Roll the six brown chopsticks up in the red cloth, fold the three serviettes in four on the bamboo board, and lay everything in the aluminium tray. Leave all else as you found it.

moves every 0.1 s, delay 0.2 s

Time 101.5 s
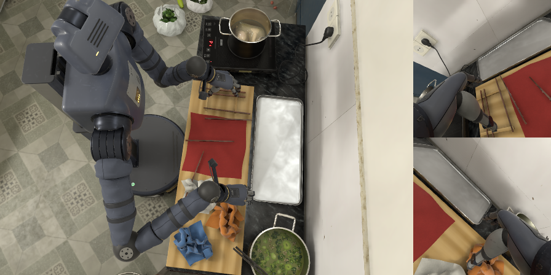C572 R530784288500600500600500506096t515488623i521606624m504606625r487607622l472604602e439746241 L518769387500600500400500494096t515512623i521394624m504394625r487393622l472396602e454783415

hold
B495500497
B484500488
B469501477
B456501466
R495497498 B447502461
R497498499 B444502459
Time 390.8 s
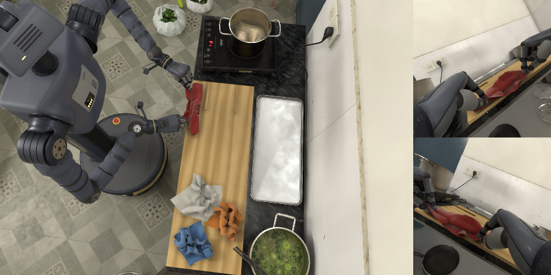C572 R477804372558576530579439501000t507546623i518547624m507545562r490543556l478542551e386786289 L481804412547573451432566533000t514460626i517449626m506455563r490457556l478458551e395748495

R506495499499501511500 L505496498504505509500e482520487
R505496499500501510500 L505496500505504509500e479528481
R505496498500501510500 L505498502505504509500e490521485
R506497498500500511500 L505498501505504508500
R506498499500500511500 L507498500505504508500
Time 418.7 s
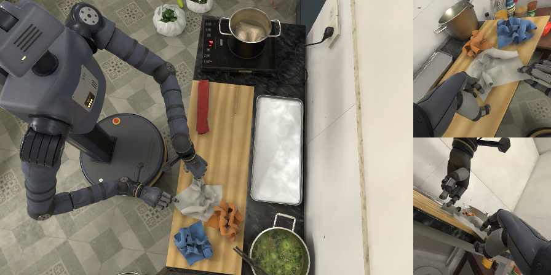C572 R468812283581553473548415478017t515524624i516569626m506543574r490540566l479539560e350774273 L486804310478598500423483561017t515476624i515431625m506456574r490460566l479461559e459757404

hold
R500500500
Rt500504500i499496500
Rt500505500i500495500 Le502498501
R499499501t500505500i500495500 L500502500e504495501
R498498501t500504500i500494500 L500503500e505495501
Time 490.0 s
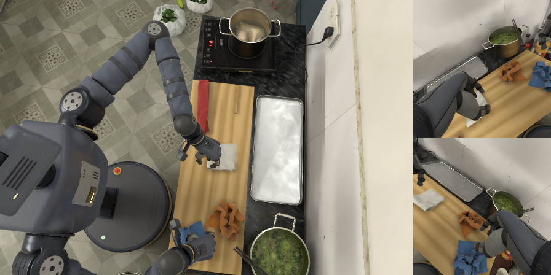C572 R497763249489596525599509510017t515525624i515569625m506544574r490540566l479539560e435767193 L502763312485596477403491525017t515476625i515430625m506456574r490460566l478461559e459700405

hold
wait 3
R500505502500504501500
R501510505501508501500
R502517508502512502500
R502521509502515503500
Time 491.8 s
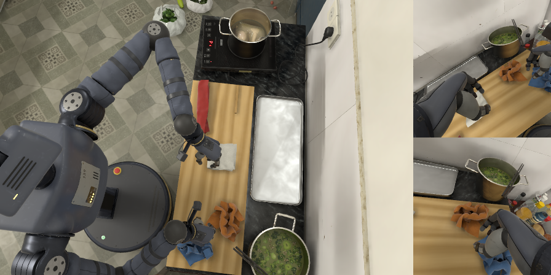C572 R501789261498593537584522450017t515525624i515569625m506544574r490540566l479539560e427779210 L502763312485596477404491525017t515476625i515430625m506456574r490460566l478461559e459700405

R503532504e494501495
R503525502
R501516502
R500509501
R500505500
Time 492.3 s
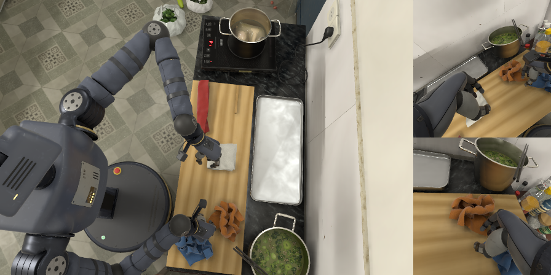C572 R502805264499592539579524443017t515525624i515569625m506544574r490540566l479539560e422782212 L502763312485596477404491525017t515476625i515430625m506456574r490460566l478461559e459700405

R500505500
hold
hold
hold
R499502505i499502501
R499501510
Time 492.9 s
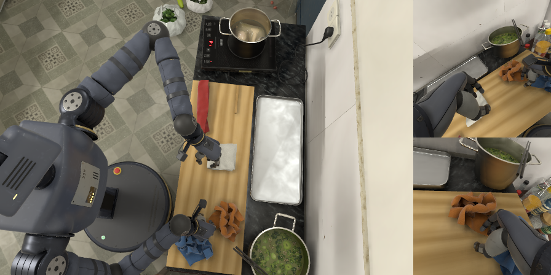C572 R502807264500592539579524443016t515525624i515568625m506544574r490540566l479539560e421782212 L502763312485596477404491525017t515476625i515430625m506456574r490460566l478461559e459700405

R498501517e508498505
R497502522i500502500e512496502 L500500500
R495502521500498500500e508498503
R493502518500496500500i500502500
R491502515501494500500
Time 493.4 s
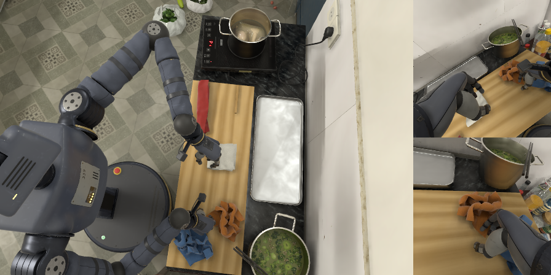C572 R502807270500592539579524443017t515524624i515569626m506544574r490540566l479539560e424781214 L502763312485596477404491525017t515476625i515430625m506456574r490460566l478461559e459700405

R490502512501492500500
R488502510500491500500
R487502509501491499500
R487502509501491499500
R487502508500491500500
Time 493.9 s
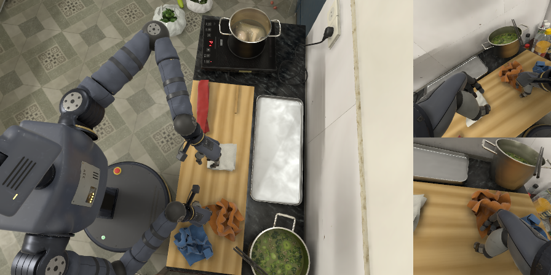C572 R497807277497592538585522452017t515524624i515570625m506544574r490540566l479539560e424782215 L502763312485596477404491525017t515476625i515430625m506456574r490460566l478461559e459700405

R487503508500491500500e492502498
R487503508501490499500e490503498
R486502507501490499500e492502495
R485502506500491500500i499500500
R484503504500491500500
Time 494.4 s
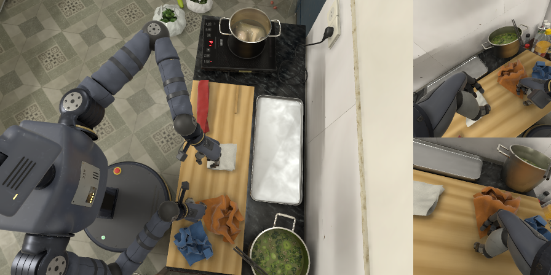C572 R492807281494592538592521465017t515524624i515570625m506544574r490540566l479539560e420783213 L502763312485596477404491525017t515476625i515430625m506456574r490460566l478461559e459700405

R483503504500490500500
R483502504500490500500
R483502503500491500500
R483502503500491500500
R484503503500491500500
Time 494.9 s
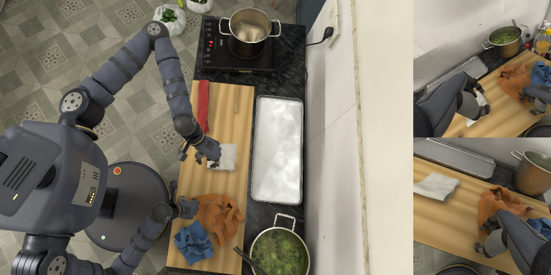C572 R483807284489592537597518483017t515524624i515570625m506544574r490540566l479539560e417783209 L502763312485596477404491525017t515476625i515430625m506456574r490460566l478461559e459700405

R486502503500492500500
R489502502499494500500i500499500
hold
hold
R498502500
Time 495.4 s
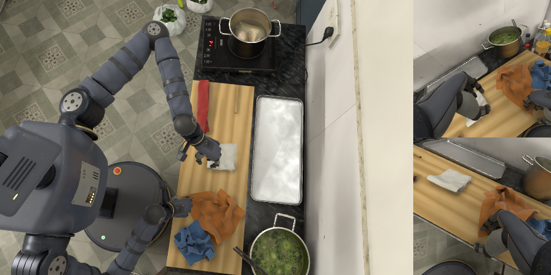C572 R476807286485593535599517497017t515524624i515570625m506544574r490540566l479539560e414783205 L502763312485596477404491525017t515476625i515430625m506456574r490460566l478461559e459700405

hold
R499502500
hold
hold
Ri500501500
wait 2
Ri500501501 L502506497500500501500
L505512493499500502500
L508519489498500503500
L510524487498500504500
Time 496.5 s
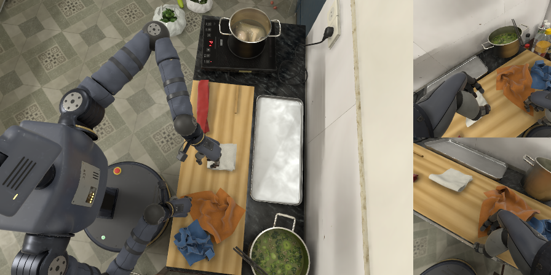C572 R475807286485593534599517498017t515524624i515569625m506544574r490540566l479539560e414783205 L502764311485596477404491525017t515476625i515430625m506456574r490460566l478461559e460700404

L511527486498500505500
L511527486498500505500
Ri500502500 L511527486498500504500e515509483
L511526485498500504500
L511526485498500504500
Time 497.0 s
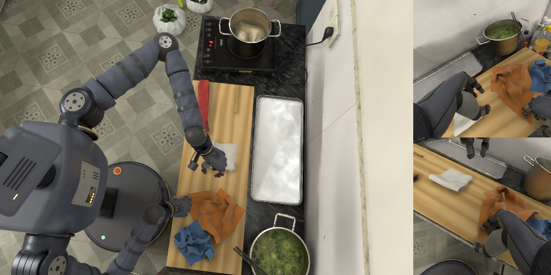C572 R475807286485593534599517498017t515524624i515568626m506544574r490540566l479539560e414783205 L507776304477594474405484525017t515476625i515430625m506456574r490460566l478461559e467706397

L510527486498500504500
Ri499502500 L509527488499500504500
L508528489499500503500
L506529490
L504529491
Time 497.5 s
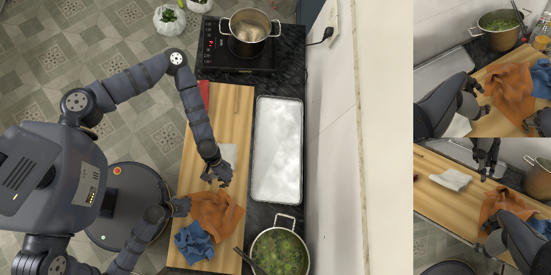C572 R475807286485593534599517498017t515524624i515569625m506544574r490540566l479539560e414782205 L512791297469591471406477526017t515476625i515430625m506456574r490460566l478461559e475713387

L502524493e505511488
Ri499502501 L502518496
L502511498
Ri499503501 L500508500500500500500
L500507500
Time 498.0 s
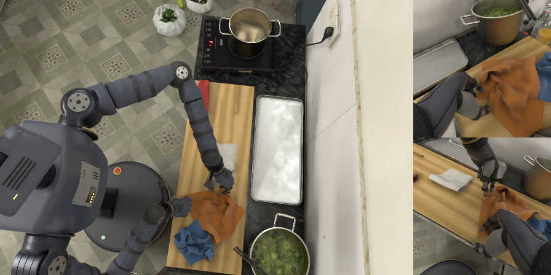C572 R475807286485593534599517498017t515524624i515569625m506544574r490540566l479539560e414782205 L514804292468590470407476527017t515476625i515430625m506456574r490460566l478461559e478720380

L500507500
hold
Ri500503500
hold
hold
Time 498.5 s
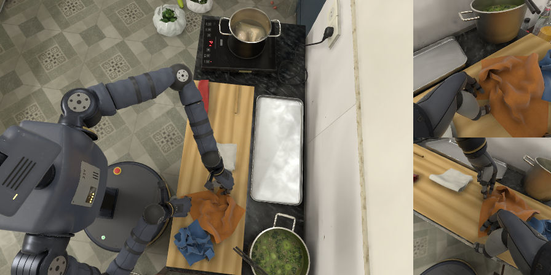C572 R475807286485593534599517498017t515524624i515569626m506544574r490540566l479539560e414782205 L514807292468590470407476527017t515476625i515431625m506456574r490460566l478461559e478722379

Li499499501
hold
L499502501
L497502504
L495502508
L493502513
L491502517i499499500
L490502518
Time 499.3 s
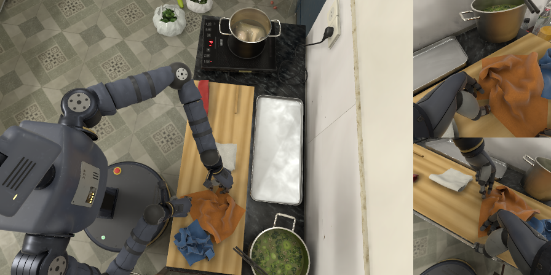C572 R475807286485593534599517498017t515524624i515569625m506544574r490540566l479539560e414782205 L513807294469590470407476527017t515476625i515431626m507456574r490460566l478461559e477722381

L489502518
Ri499503501 L488503517i500499500
L486503515501500500500
L484502514
L484502513501500500500
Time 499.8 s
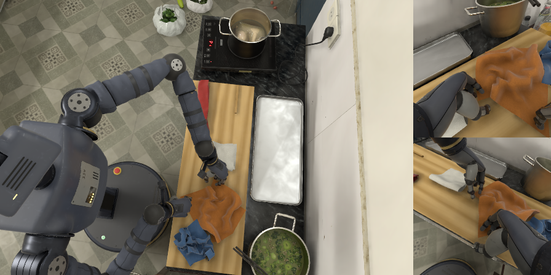C572 R475807286485593534599517498017t515524624i515569625m506544574r490540566l479539560e414782205 L508807302469590470407477527017t515476625i515431626m507456574r490460566l478461559e472722389

L483502512501501499500
L482502511e490499512
Ri499503500 L482502511501500499500e490499511
L483503511
L482503511501500500500
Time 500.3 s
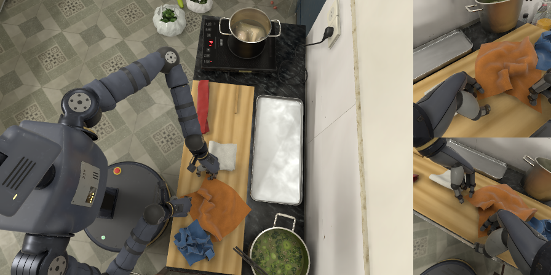C572 R475807286485593534599517498017t515524624i515569626m506544574r490540566l479539560e414782205 L499807309471591471406479527017t515476625i515430626m506456574r490460566l478461559e466722397

L481502511501500500500
L481503511501499499500i499500500
L481503510501499499500i499500499
L481503510502499500500
L481502510502499500500
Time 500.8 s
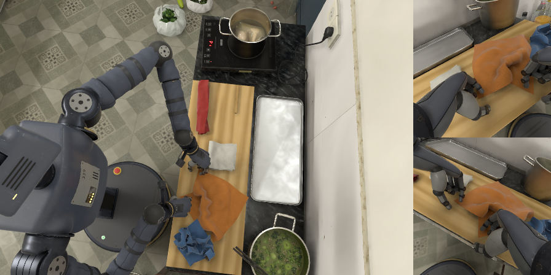C572 R475807286485593534599517498017t515524624i515569625m506544574r490540566l479539560e414782205 L490807314474592472405481526018t515476625i515430626m506456574r490460566l478461559e459723403

L481502509501499499500i499500500
L482502509501499499500
L485502508
L489502505i500501501
Ri500502501 L494502503
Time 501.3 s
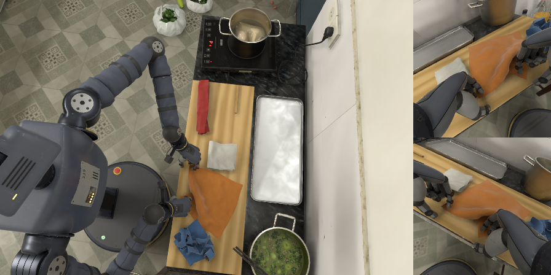C572 R475807286485593534599517498017t515524624i515569625m506544574r490540566l479539560e414782205 L481808319477594474405483524018t515476625i514430625m507456574r490460566l478461559e452724408

hold
hold
Li500502500
Li500503500
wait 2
Ri499503500
hold
Li501502499
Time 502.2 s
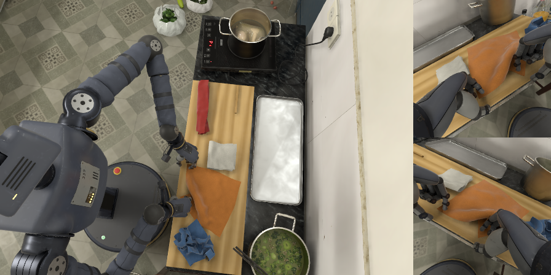C572 R475807286485593534599517498017t515524624i515569626m506544574r490540566l479539560e414782205 L479808319477594474404483524017t515476625i515431626m507456574r490460566l478461559e450724410

hold
R499502499 L499501501
R498502497 L500498500
R497502494 L502497499i499499500
R496502490 L504497498
R496502488 L506498497i499498501e506498496
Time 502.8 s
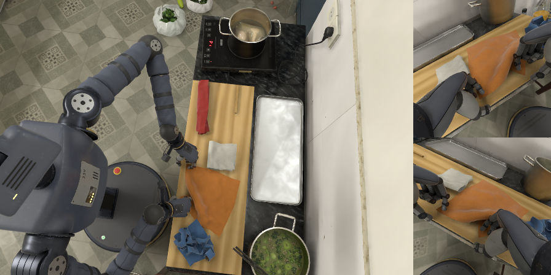C572 R475807285485593534599517498017t515524624i515569625m506544574r490540566l479539560e414782205 L479808320476594474405482524016t515476625i516433625m507456574r490460566l478461559e450724410

R496502488 L507499497e507498495
R495502487 L507501497e506499496
R495502487 L504504499
R496502489 L501505500
R496502491
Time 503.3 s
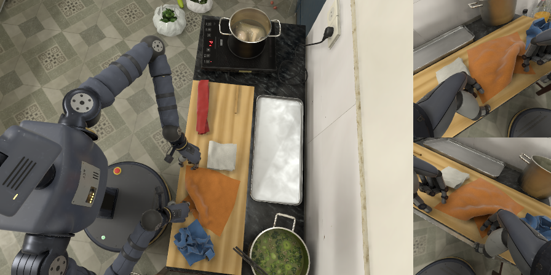C572 R473807280485593535599517498018t515524624i515570625m506544574r490540566l479539560e411781200 L482807318476593474405482524017t515476625i515430626m507456574r490460566l478461559e453723408

R497502494 L498503500501500500500
R497502496i499501500 L497503501i500499500
R497502497 L495503502
R496502497499499500500 L492503502500500500500
R495502496498499500500 L490503503
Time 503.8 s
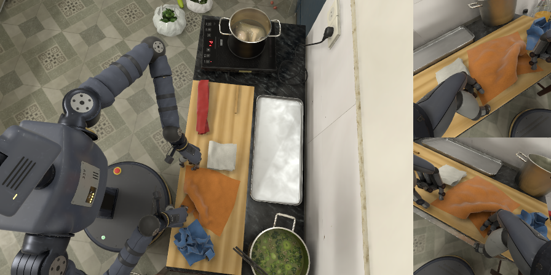C572 R472807276485593535599517498018t515524624i515570625m506544574r490540566l479539560e409780196 L482808318477594474404483524017t515476625i515431626m507456574r490460566l478461559e453724408

R494502496498500500500i500500501 L490503503501501500500
R494502497498500500500 L490503503
R494503497e498498495 L490503503501501500500
R494503497498500500500i500499500 L490503503501501500500
R493503496 L490503503501501500500i499500500
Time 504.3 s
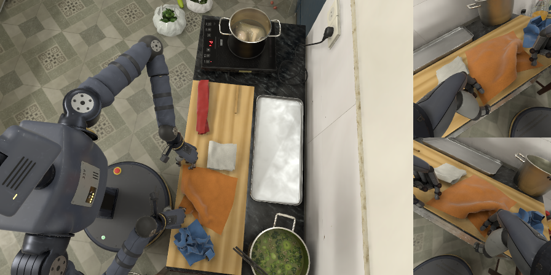C572 R469807275486594532599515498018t515524624i515571626m506544574r490540566l479539560e407780195 L478808319478594475404484525017t515476625i515431625m507456574r490460566l478461559e450724410

R493503496498500501500i499499499 L490503504
R494503496 L490503504501500500500
R494502497498499500500 L490503503
R494502497 L490503503501501500500
R495502497 L490503503
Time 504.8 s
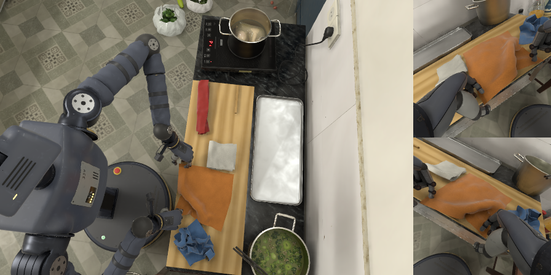C572 R467807273487594530599515498017t515524624i515569625m506544574r490540566l479539560e405779193 L474808321479595476405486526017t515476625i515431625m507456574r490460566l478461559e447725412

R496502497498500500500 L492503503
R497502498 L494503502
R498502499
Ri500501500
hold
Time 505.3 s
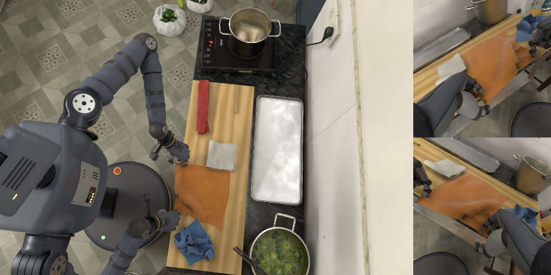C572 R465808272488595528599513498017t515524624i515569625m506544574r490540566l479539560e404779192 L470808322480595477405487527017t515476625i515431625m507456574r490460566l478461559e445725413

hold
Li500499500
hold
Ri499502501
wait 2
R499500499
R500497499
R503497498i500501500
R506498497
R507500496i500499500
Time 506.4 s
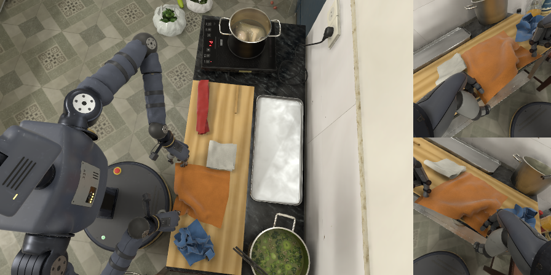C572 R464807271488595528599514498018t515524624i514571626m506544574r490540566l479539560e404779191 L470808322480595477405487527017t515476625i515431625m506456574r490460566l478461559e445725413

R507501497
R505503498 Li500500501
R503504499
R501503500
R499503500
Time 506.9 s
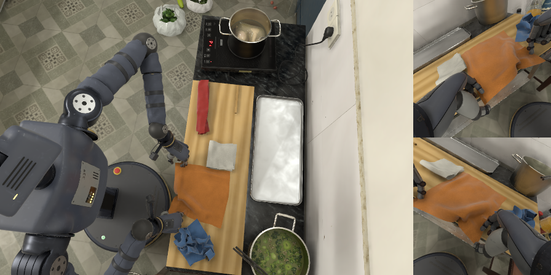C572 R467807270487595528599514498017t515524624i515569626m506544574r490540566l479539560e406778191 L470808322480595477405487527017t515476625i515431625m507456574r490460566l478461559e445725413

R498502500i500501500
R497502499
R495502498 Li500499500
R494502497
R493502496
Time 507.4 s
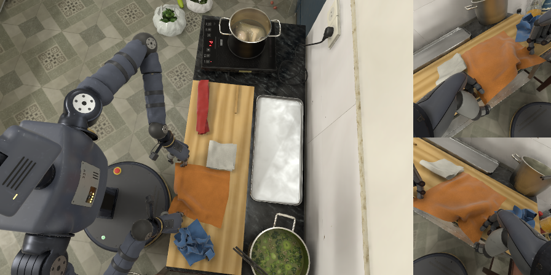C572 R467807269488595528599513498017t515524624i515569626m506544574r490540566l479539560e405778191 L470808322480595477405487527017t515476625i515431626m507456574r490460566l478461559e445725413

R493502496 Li499499500
R494502497
R496502498
hold
Ri499500499 Li500499500
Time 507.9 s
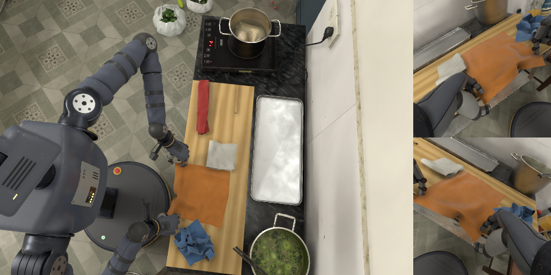C572 R464807268488595528599513498017t515524624i515569626m506544574r490540566l479539560e402777189 L470808322480595477405487527017t515476625i515431625m507456574r490460566l478461559e445725413

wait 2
Ri500501500
hold
R499500500500500500500i500502501 L498501501501500500500i499499500
R498497499499499497500 L497498501501500497500
R497494499498499494500 L497495501501501493500
R496492499497499490500i500499500 L496493501500501490500
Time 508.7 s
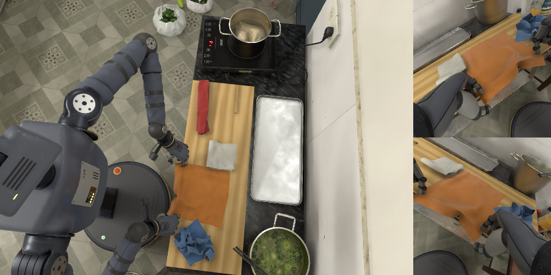C572 R464808268488595527599513498017t515524624i515570625m506544574r490540566l479539560e402777188 L470808322481595477405487527017t515476625i515430625m507456574r490460566l478461559e445725413

R496494499497498488500 L496494501499500487500
R496498499498498486500 L496497500498500486500i500501500
R496502500499499486500e482496492 L496501500498500486500e492508501
R496503500499499486500 L496503501498500486500
R497503500499499486500 L497503500497500486500
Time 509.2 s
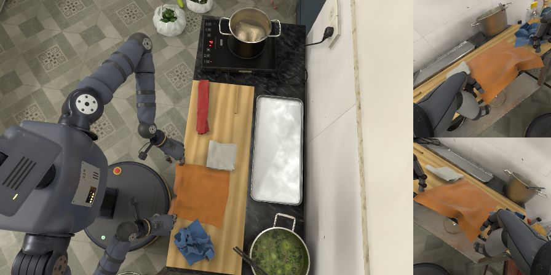C572 R463805267508597523600492501017t515524624i515570625m506544574r490540566l479539560e396776186 L469805323501597476404508528017t515476625i515431625m507456574r490460566l478461559e440727415

R496504500499499486500 L497504501497500486500
R496504500499499486500 L496504500498500486500
R496504500500499486500 L496504500498500486500
R497504500500499486500 L497504500498500486500
R497504500499499486500 L497504500497500486500
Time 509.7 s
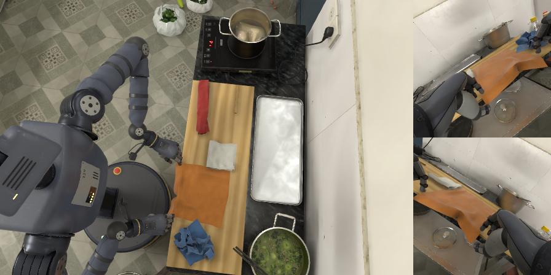C572 R462807267532592522594466503017t515524624i515570625m506544574r490540566l479539560e386774184 L468807323526592472410534527017t515476625i515431625m507456574r490460566l478461559e436733415

R498505500499500486500 L497505500497499486500
R499506501500500485500e488499503 L498506499497499486500e502516492
R499506501500500485500e491500503 L499506499497499486500
R500506501500499486500e492501505 L500506498497499487500
R499507501500499486500e495502505 L499506498497499487500
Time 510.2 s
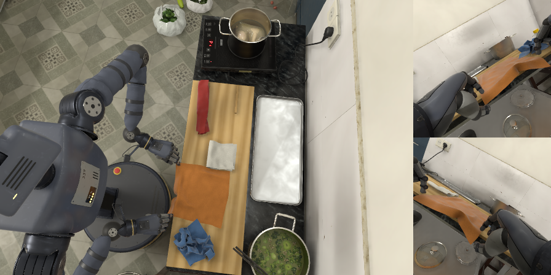C572 R461809267555581521582443505017t515524624i515570625m506544574r490540566l479539560e376773185 L467809322550581468422557524017t515476625i515431625m507456574r490460566l478461559e434741412

R499506501500500486500 L499506499497499486500
R500506501500500486500 L499507499498499486500
R501506501500500486500 L500507499498499486500
R500506501500500487500 L500506498497499487500
R500505501500500489500 L500505499498500490500
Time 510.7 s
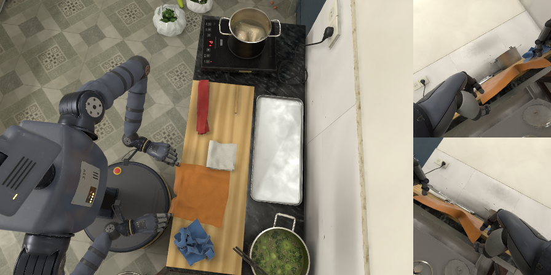C572 R462811268572566522566425505017t515524624i515570625m506544574r490540566l479539560e375774187 L467811322567566466437575520017t515476625i515431625m507456574r490460566l478461559e434751406

R500504501500499492500 L500503499499500493500
hold
hold
L500500500
hold
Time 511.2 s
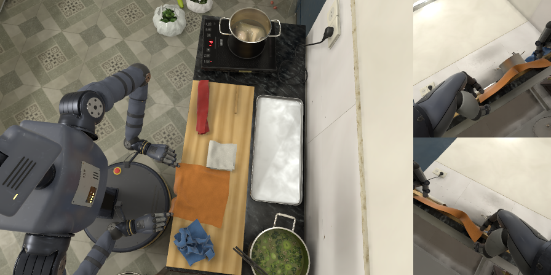C572 R462813268582552523553415506017t515524624i515570625m506544574r490540566l479539560e378777189 L468813321577553464450585517017t515476625i515431625m507456574r490460566l478461559e433757402

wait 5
R499501500t500495500i500505500
Rt500492500i500508500
R499502501i500507500
R498502501
R498502501
R499502501
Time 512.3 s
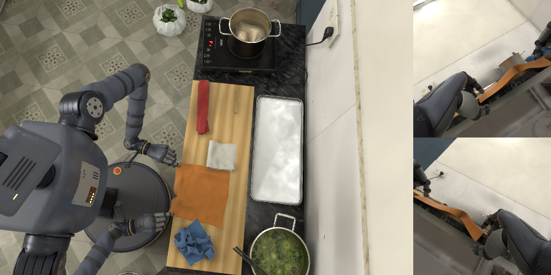C572 R462814268582553522553415506028t515517624i515577625m506544574r490540566l479539560e378777189 L468813321577553464450585517017t515476625i515431625m507456574r490460566l478461559e433757402

R502501502 L501500500
R505500503 L503500501
R508500504 L505500501
R510500504 L506499501
R509500504 L505499501
